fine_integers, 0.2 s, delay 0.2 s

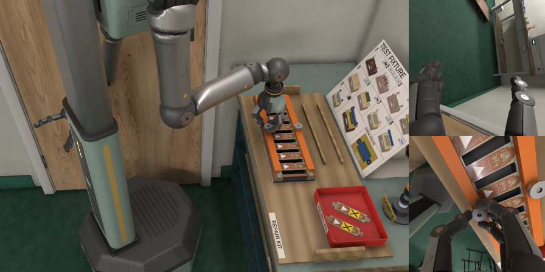R 406 -275 852, 0 -1 -100, 67 -75 0, 23, tips 0 -16 144, 23 6 144, 0 24 147, -23 8 144. L -218 254 655, -87 -17 -47, -50 39 77, 126, tips 0 76 145, 23 -74 147, 0 -74 147, -23 -74 147. Base. Camera -353 -1021 1845, 39 58 -71, 85 -53 3
40588,-27547,85228,29302,11169,-64,2301,0,-1649,14422,2303,647,14400,0,2422,14744,-2303,801,14397,-21779,25397,65491,12410,-16979,-5354,12610,0,7572,14487,2303,-7408,14653,0,-7408,14653,-2303,-7408,14653,0,0,0

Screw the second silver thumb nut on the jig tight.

40945,-27619,85176,31135,-3455,-162,797,0,-712,14030,2303,789,14410,0,1016,14345,-2303,950,14396,-21754,25396,65508,12414,-16978,-5363,12610,0,7572,14487,2303,-7409,14653,0,-7409,14653,-2303,-7409,14653,-10,4,1
